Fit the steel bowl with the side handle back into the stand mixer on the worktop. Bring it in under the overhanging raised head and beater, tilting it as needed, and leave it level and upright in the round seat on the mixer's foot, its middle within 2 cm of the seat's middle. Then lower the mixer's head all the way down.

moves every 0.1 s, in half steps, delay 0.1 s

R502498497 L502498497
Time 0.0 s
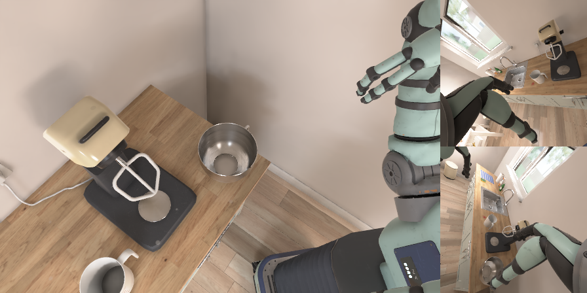C562 R564577314500600500401500484081t513490603i518589604m503590605e601589364 L555589251500600500599500516081t513510603i518411604m503411605e597567185

R499510504t500503501i500498501m500499500
R494530515501498503500t500508502i500495501m500497500
R489552527498498506500t500501500i500499500m500499500
R484570538498496506500t500512502i500492502m500494500
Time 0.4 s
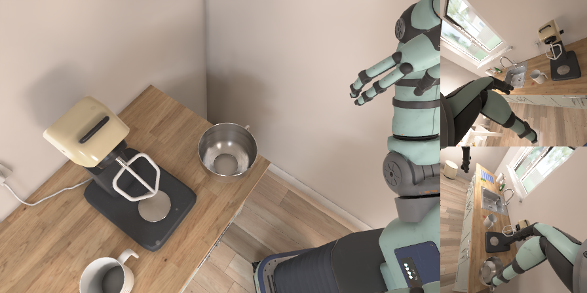C562 R563584318498600499402498483080t513495605i518585605m503588605e600595370 L555589250500600500599500517081t513510603i518411604m503411605e597567185

R482580544498496506500t500501500i500499500m500497500
R483584546497496508500t500504501i500496501m500499500
R482584544497496508500t500511501i500492501m500497501
R484582542500496507500t500501500i500499500m500499500
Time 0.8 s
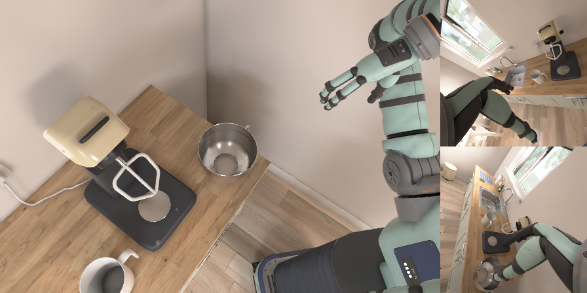C562 R558603328492600497402492480070t513500606i518580606m503585605e599616382 L555589251500600500599500517081t513510603i518411604m503411605e597567185

R485580540500498507500t500508501i500496501m500495500
R484582542498498506500t500494499i500503499m500499500e518606527
R482584544498496506500t500498499i500500499m500496500
R482582544500496507500m500496500
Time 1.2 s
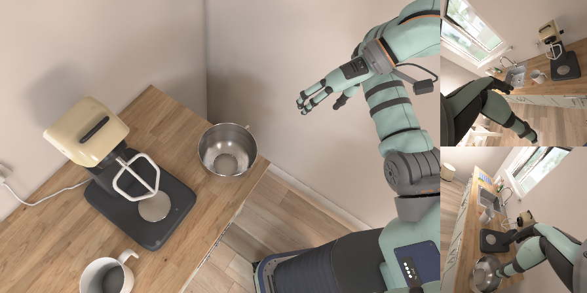C562 R554622338486599495404486477066t513501606i518579606m503581606e602639387 L555589251500600500599500517081t513510603i518411604m503411605e597567185

R482582544500496507500i500498499
R482584544498496506500t500501500i500497500m500496500
R482584544498496506500t500502500i500496500m500495500
R482582544500498507500t500503500i500495500m500495500
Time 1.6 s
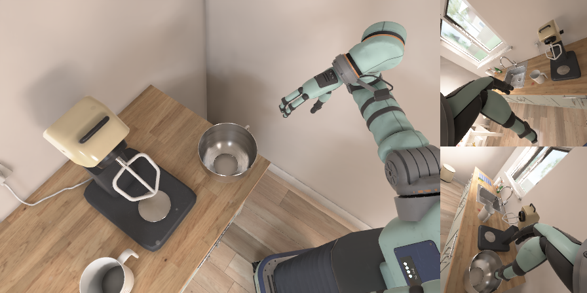C562 R550642349481598493405480474062t513502605i518576606m504576606e610664386 L555589251500600500599500517081t513510603i518411604m503411605e597567185

R484582542500498507500t500507500m500495500
R484582542500496507500t500502500i500496500m500495500
R482582544500496507500t500506500i500495500m500495500
R482584544500496507500t500502500m500496500
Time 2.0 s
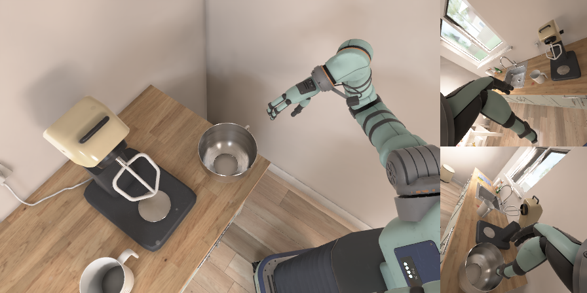C562 R545661359476597492407475472051t513506605i518571605m504570606e620682377 L555589251500600500599500517081t513510603i518411604m503411605e597567185

R481588538500498507500i500495500m500497500
R483590532498498506500t500506499i500494499m500496499
R484590523498498506500t500499500i500498500m500498500
R484592516501498506500t500503500i500499500
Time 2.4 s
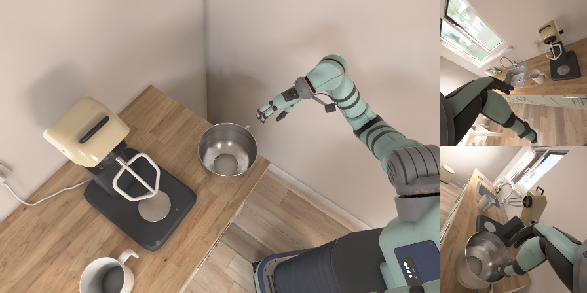C562 R541682367471595490410469470042t513511605i518565605m504565605e626695366 L555589251500600500599500517081t513510603i518411604m503411605e597567185

R486590510501498506500t500503500i500498500m500499500
R488588504499498504500t501512498i500493499m500496499
R489574498t500501500i500499500m500499500
R493552495501500503500t500499500i500503500m500501500
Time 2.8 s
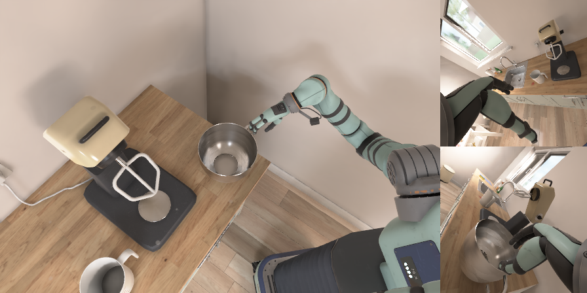C562 R538702368468594489411466469033t513517604i518561605m504563605e629703356 L555589251500600500599500517081t513510603i518411604m503411605e597567185

R497528498
R499510497
hold
hold
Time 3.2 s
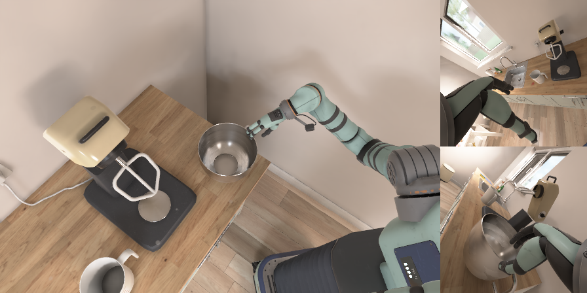C562 R538706368467594489411466469039t513514605i518565605m504565605e629705354 L555589251500600500599500517081t513510603i518411604m503411605e597567185

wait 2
R501494498
R501492498
R501494496
hold
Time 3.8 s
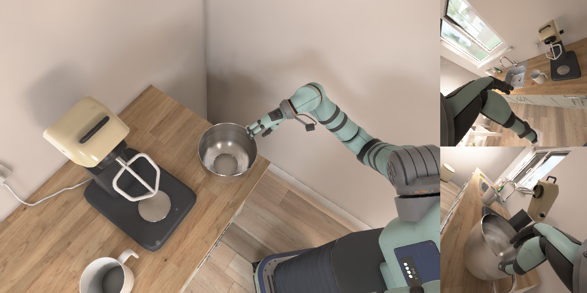C562 R538705368467594489411466469039t513514605i518565605m504565605e629705354 L555589251500600500599500517081t513510603i518411604m503411605e597567185

hold
hold
R498518499
R498538499t500502500i500498500m500498500
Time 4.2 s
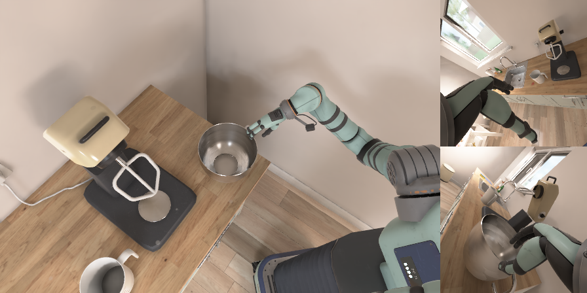C562 R537707368467594489411466469039t513514605i518565605m504565605e630705353 L555589251500600500599500517081t513510603i518411604m503411605e597567185

R498546499t500505499i500497500m500499500
R498550499t500503500i500498500m500498500
R499552497t500505499i500498500
R502550497t501513498i500492499m500495499
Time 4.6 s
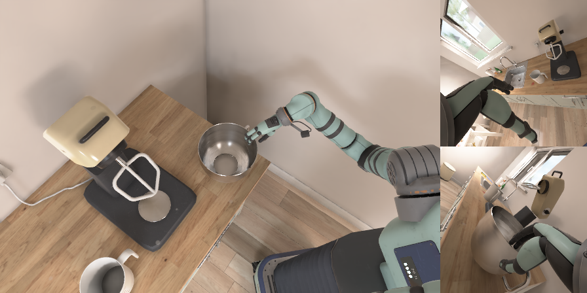C562 R537719368467594489411465469034t513517604i518563605m504563605e630708348 L555589251500600500599500517081t513510603i518411604m503411605e597567185

R501542498t500502500i500497500m500496500e497512479
R501532498t500508498i500494499m500496499
R501516498t499495501i500501501m500499501
R501504498
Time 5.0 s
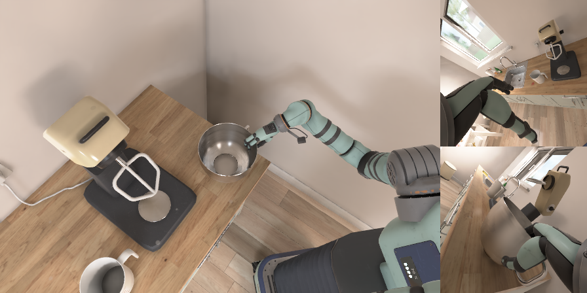C562 R537726368467594489411465469021t513525603i518557605m504559605e630710345 L555589251500600500599500517081t513510603i518411604m503411605e597567185

Ri500503501
Rt500500501i500501500m500497500
Rt500504501m500494500
Rt500505500
Rt500506500m500494500
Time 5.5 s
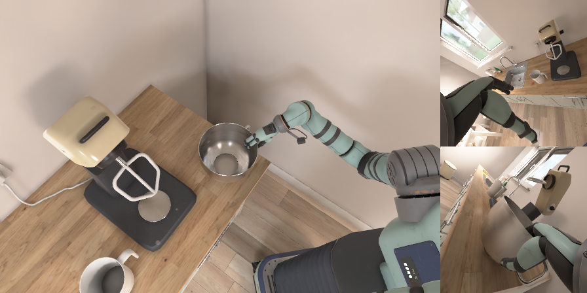C562 R537727368468594489411466469024t513522605i518560605m504556606e630710345 L555589251500600500599500517081t513510603i518411604m503411605e597567185

Rt500506500m500494500
Rt500505500m500494500
Rt500505500m500494500
Rt500505500m500494500
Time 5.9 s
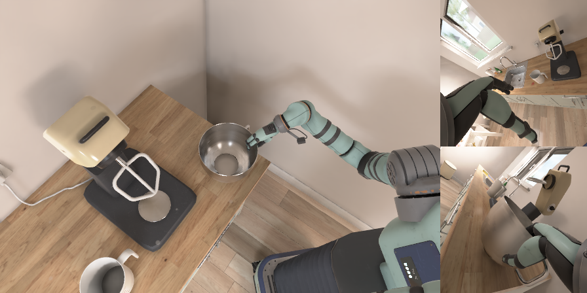C562 R537727368468594489411466469014t513528605i518560605m504549606e630710345 L555589251500600500599500517081t513510603i518411604m503411605e597567185

Rt500505500m500500499
Rt500505500
Rt500502499i500499500m500497499
Rt501508496i500494499m500493498
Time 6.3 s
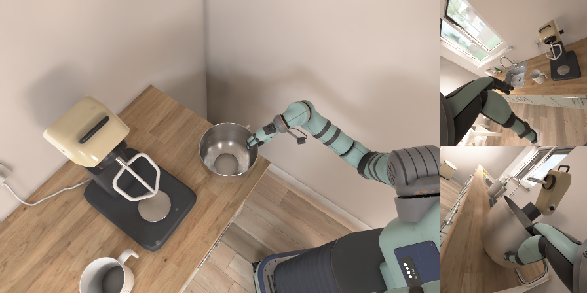C562 R537727368467594489411466469008t513534605i518560605m504548606e630710345 L555589251500600500599500517081t513510603i518411604m503411605e597567185

Rt502520490i500486496m500489496
Rt504529483i499480493m501486493
R499494497501500498500t504529482i499485494m501485492
R493486495503500492500i500494498m500484491
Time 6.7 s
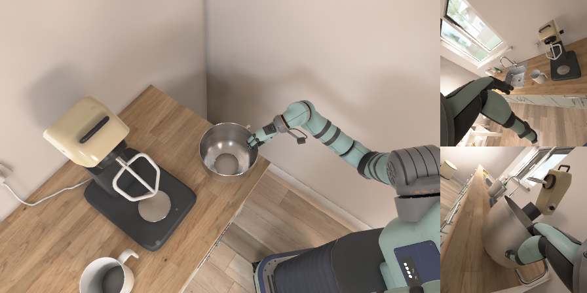C562 R537727368468594489411467469000t513537603i517547602m506546606e630710345 L555589251500600500599500517081t513510603i518411604m503411605e597567185

R486474493505500486500t504529483i500496499
R480458491507500483500t504528483
R480444491506500485500
R488430492503500492500
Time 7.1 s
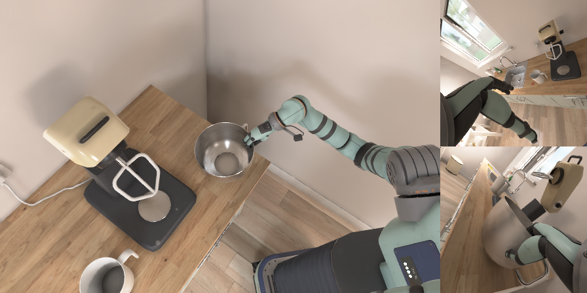C562 R533720367481598494407480468000t513537603i517548602m504546606e625706354 L555589251500600500599500517081t513510603i518411604m503411605e597567185

R499420494
R504428498499500502500
R504446498
R504468498
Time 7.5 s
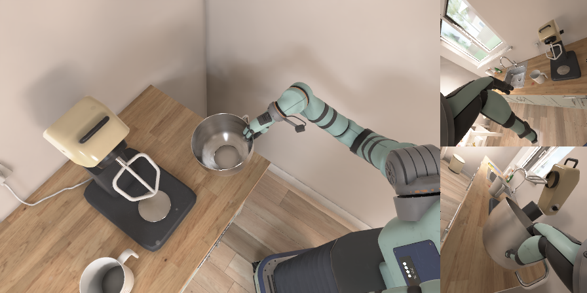C562 R533706366484599494407483468000t513537603i517548602m504546606e623701362 L555589251500600500599500517081t513510603i518411604m503411605e597567185

hold
R501494498
Rm501484490
R499494494
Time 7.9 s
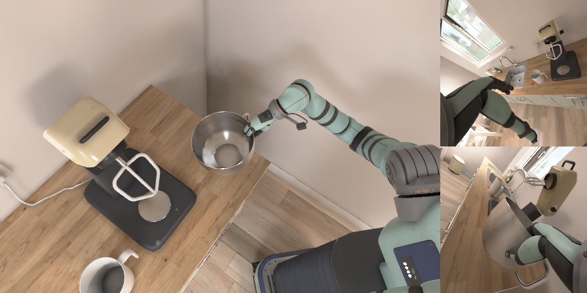C562 R533706367484599494407483468000t513537603i517548602m503546606e623700362 L555589251500600500599500517081t513510603i518411604m503411605e597567185

R490492486499498504500
R477492477499496504500
R463494465499494504500
R450494456499492504500
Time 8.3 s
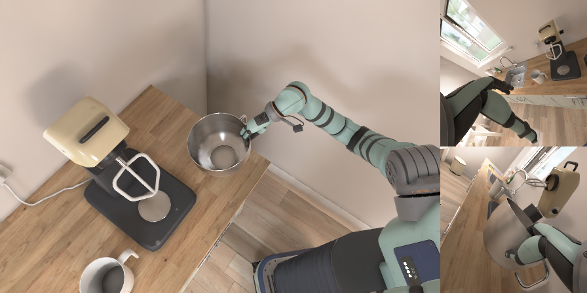C562 R528706362484598494408483465000t513537603i517548602m503545605e618701362 L555589251500600500599500517081t513510603i518411604m503411605e597567185

R438494448499490504500
R430494443499488504500i500496499m501484490
R427494443499488504500
R427494443499490504500e432494493
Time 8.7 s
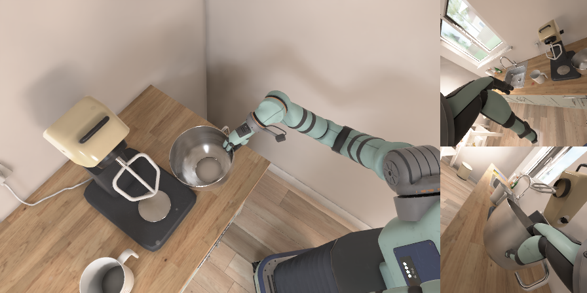C562 R512706351485599493411483457000t513537603i517548603m504545605e603701361 L555589251500600500599500517081t513510603i518411604m503411605e597567185

R426494445499490504500e432490490
R427494448497490505500e430490486
R426494449497490505500e432482490
R426494452499490504500e432482485
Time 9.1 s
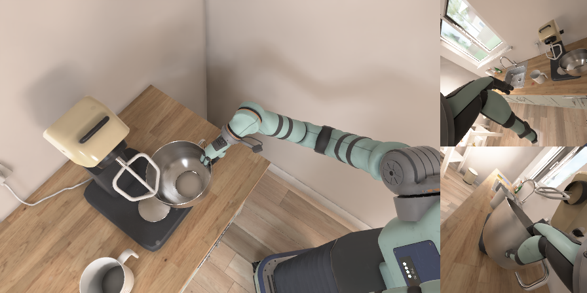C562 R495707339486599491415483451000t513537603i517548603m504545605e586697360 L555589251500600500599500517081t513510603i518411604m503411605e597567185

R426494457498490506500e431486473
R429496459498492506500t503529482i500497499m501483489
R440494464498492506500
R450494471499494504500
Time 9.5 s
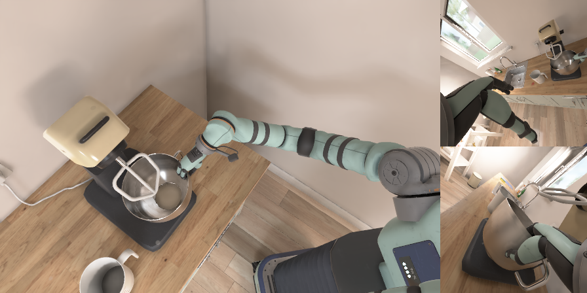C562 R479708331486599490418483445000t513537603i517548603m503545605e571693354 L555589251500600500599500517081t513510603i518411604m503411605e598567185

R461494479499496504500
R472496484
R479498485e483494486
R483500486e487492494
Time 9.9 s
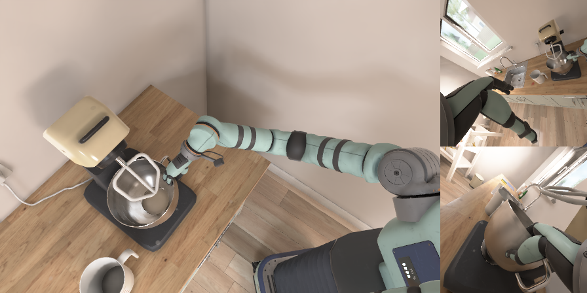C562 R471709327486599490419483443000t513537603i517548603m503545605e564690350 L555589251500600500599500517081t513510603i518411604m503411605e598567185

R491506492e497498498
R501512498e507508497
R512516503e514514500
R520518506497500505500
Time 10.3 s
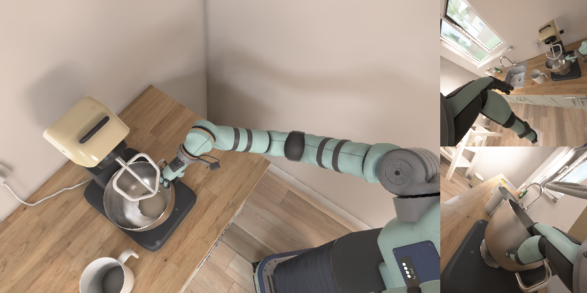C562 R470713327486598490419482443000t513537603i517549603m503545605e565690350 L555589251500600500599500517081t513510603i518411604m503411605e598567185

R520518506t502527483m502482488
R515516506
R509508504
R503504502
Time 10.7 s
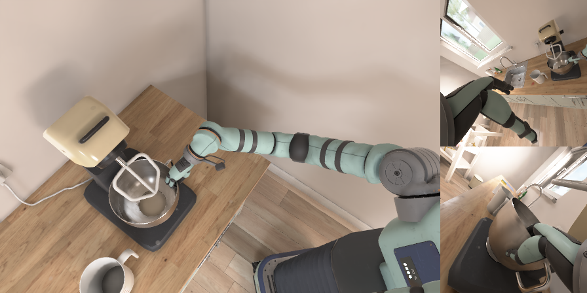C562 R473717328484598488420480443000t513538603i517549603m503546605e568693351 L555589251500600500599500517081t513510603i518411604m503411605e597567185

hold
R501498498
R501498498501502498500t501520489i500497499m501485491
R503498499t500507497i500499499m500495497
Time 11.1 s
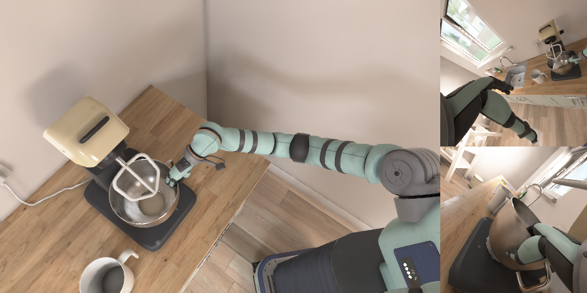C562 R473717328484598489420480444000t513538603i517549603m503546605e568693351 L555589250500600500599500517081t513510603i518411604m503411605e597567185

Rt500499500i500501500m500501500
Rt500499500i500501500m500501500
Rt500498500i500502500m500501500
Rt500498500i500502500m500502500
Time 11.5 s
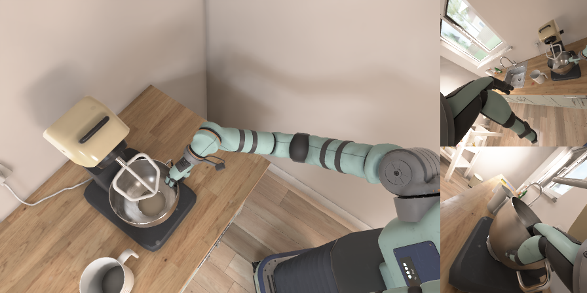C562 R473717329484598489419481444002t514536603i517552603m503549605e568693351 L555589251500600500599500517081t513510603i518411604m503411605e597567185

Rt500493500i500506501m500505500
Rt500491501i500508502m500507500
Rt499491501m500505500
Ri500503501m500502500
R503492499t500494501i500503501m500503500
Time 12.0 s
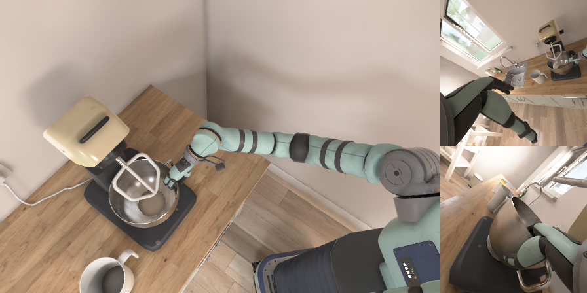C562 R473717329484598489419481444018t513527604i518559605m503555605e569693351 L555589251500600500599500517081t513510603i518411604m503411605e597567185

R504470501495498507500t500495501i500501501
R509446501490500515500t500495500i500501500m500503500
R512430503486500520500t500494500i500502500m500505500
R513418506485500521500t500497500i500500499m500502500
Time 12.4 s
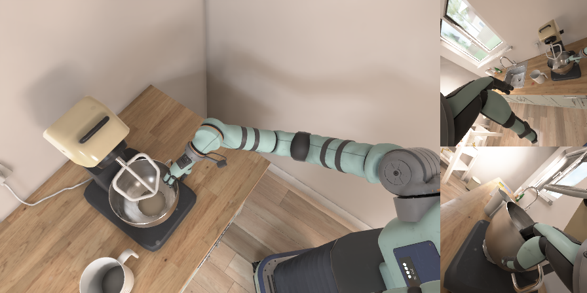C562 R474710329477596484421472445026t513521604i518561605m503558605e571694353 L555589251500600500599500517081t513510603i518411604m503411605e597567185

R512410518483504522500t500495500i500503500m500505500
R511408530479510520500t500497500i500501500m500502500
R510404536478512519500t500496500i500503500m500504500
R509402537477514520500i500501500
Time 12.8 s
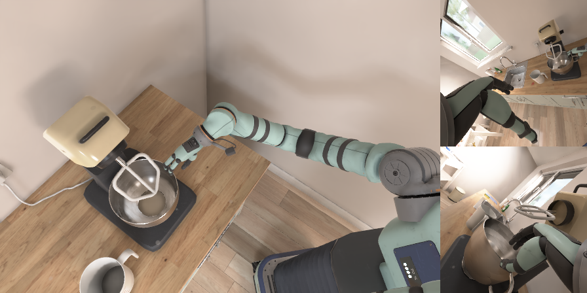C562 R475690334461588473425453454034t513517604i518563605m503562605e574693355 L555589251500600500599500517081t513510603i518411604m503411605e597567185

R502400528475514522500t500497500i500502500m500503500
R494398515475516522500i500502500
R486398503475516522500t500498500e469498471
R481398492474516521500t500498500
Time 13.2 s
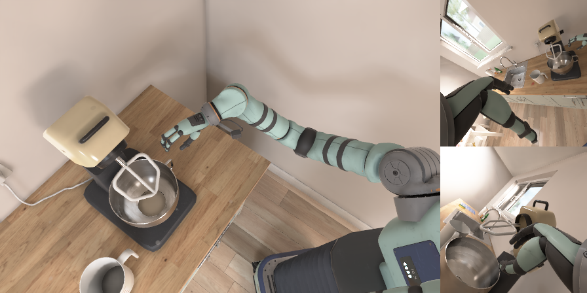C562 R474668339445575463430434473039t512514604i518565605m503566606e570693353 L555589251500600500599500517081t513510603i518411604m503411605e597567185

R479398485475516522500
R479398485475516522500i500501500m500501500
R479400488475516522500
R479400488475516522500t500499500i500501500m500502500
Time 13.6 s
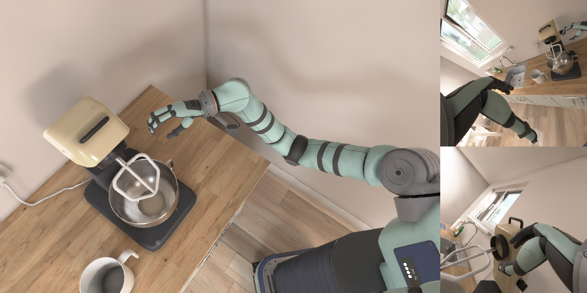C562 R468645337429557458439421495042t512512604i518566605m503566606e561690344 L555589250500600500599500517081t513510603i518411604m503411605e597567185

R477400487474516524500
R471410483475516522500i500501500
R453436473478514519500
R439466466482512516500
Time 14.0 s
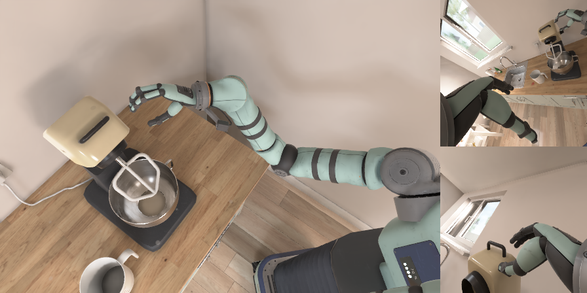C562 R461625334417536458454413517043t512512604i518567605m503568606e550685331 L555589251500600500599500517081t513510603i518411604m503411605e597567185

R444494469488510514500
R458510476493506507500
R482508488
R499500497
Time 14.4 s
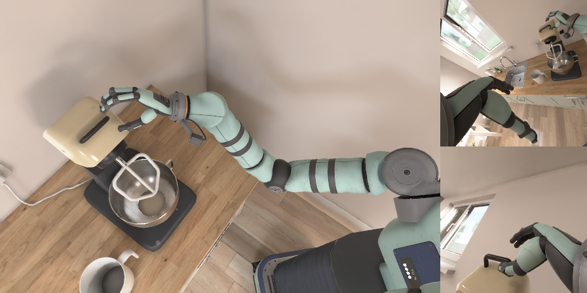C562 R449624328412526460461412527044t512512604i518567605m503568606e546683322 L555589250500600500599500517081t513510603i518411604m503411605e597567185

hold
hold
hold
hold
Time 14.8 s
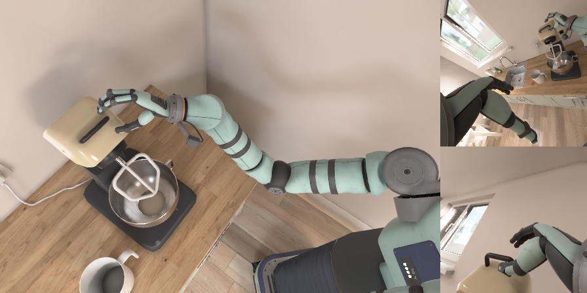C562 R449624329412526460461412527044t512512604i518567605m503568606e546683322 L555589251500600500599500517081t513510603i518411604m503411605e597567185

hold
R503496495
hold
hold
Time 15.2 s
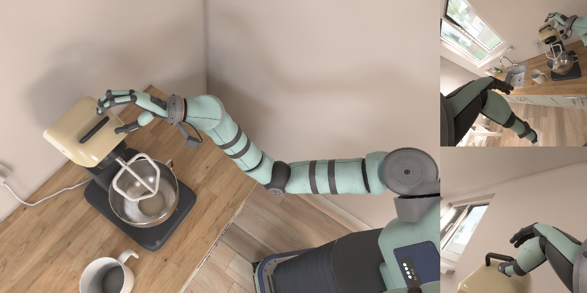C562 R449624328412526460461412527044t512512604i518567605m503568606e546683322 L555589251500600500599500517081t513510603i518411604m503411605e597567185

hold
hold
R491500492t501503500i500499500m501499500
R477504484t501509499i500495500m501497499
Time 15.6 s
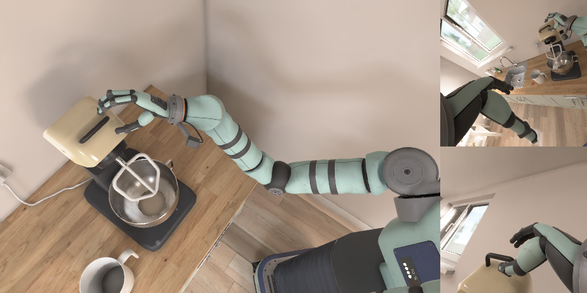C562 R449624328412526460461412527044t512512604i518567605m503568606e546682321 L555589251500600500599500517081t513510603i518411604m503411605e597567185

R471506483t500501500i500499500m500499500
R471504483t501510499i500493499m500496499
R477504484t500500501i500498500m500498500
R482502488t500504500i500497500
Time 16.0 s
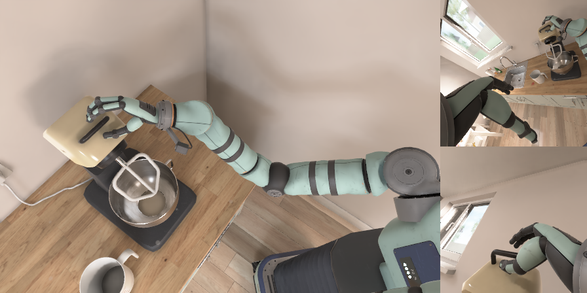C562 R442626325412526460461412527033t513519604i518562605m503565605e544680319 L555589251500600500599500517081t513510603i518411604m503411605e597567185

R491500492t499497500i500501500m500498500
hold
hold
Rt500502500i500498500m500498500
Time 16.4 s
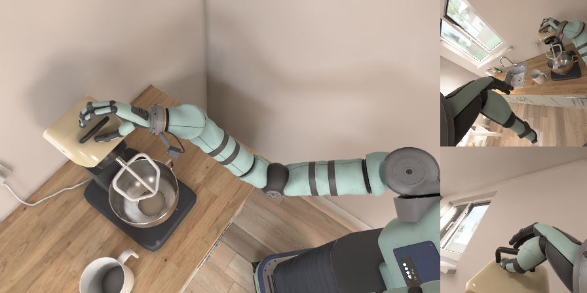C562 R440627324412526460461412527033t513517604i518563605m504563605e543679319 L555589251500600500599500517081t513510603i518411604m503411605e597567185

Rt500504500i500496500m500496500
Rm500496500
Rt500503500i500497500m500496500
Rt500503500i500497500m500496500
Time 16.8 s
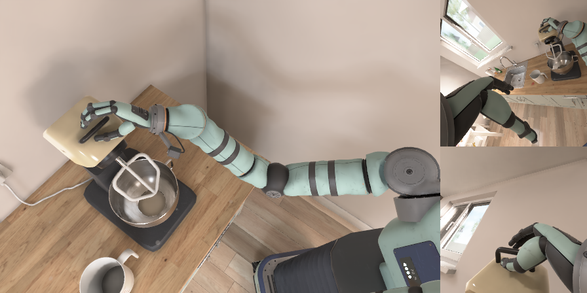C562 R440627324412526460461412527026t513521604i518559605m504558605e543679319 L555589251500600500599500517081t513510603i518411604m503411605e597567185

Rt500503500i500497500m500496500
Rt500503500i500497500m500496500
Rt500503500i500497500m500496500
Rt500503500i500497500m500496500
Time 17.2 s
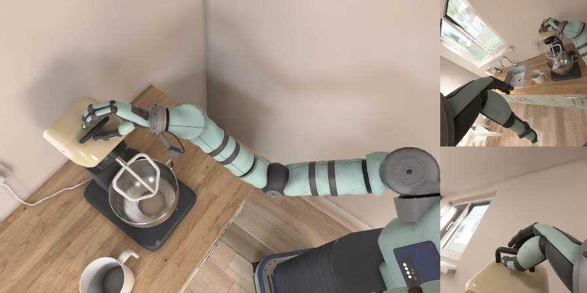C562 R440627324412526460461412527018t513524604i518555605m504554605e543679319 L555589251500600500599500517081t513510603i518411604m503411605e597567185

Rt500503500i500497500m500496500
Rt500503500i500497500m500496500
Rt500504500i500497500m500496500
Ri500497500m500496500
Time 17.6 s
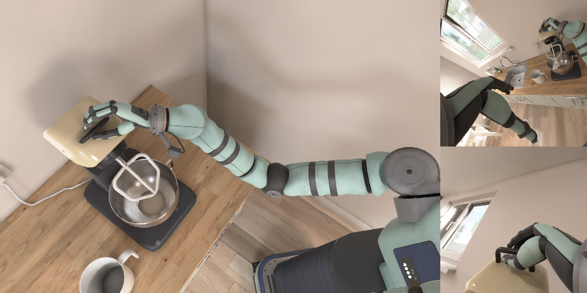C562 R440627324412526460461412527010t513527604i518552605m504549605e543679319 L555589251500600500599500517081t513510603i518411604m503411605e597567185

Rt500504500i500497500m500496500
Rt500502500i500497500m500495500
Rt500499500i500496500m500495500
Rt501509497i500495498m500498499
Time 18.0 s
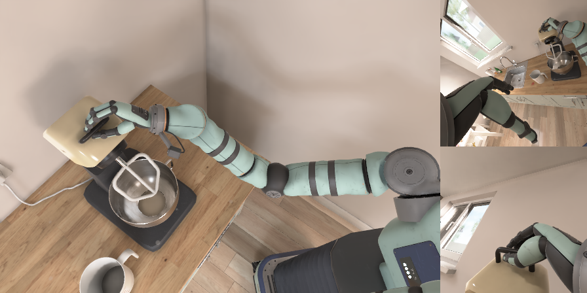C562 R440627324412526460461412527005t513529605i518549605m504543605e543679319 L555589251500600500599500517081t513510603i518411604m503411605e597567185

Rt501516494i499492496m500498497
R505498496i499492496m500499498
R519508486502500501500t502515495i499491497m500498499
R537520474502500504500i500490497
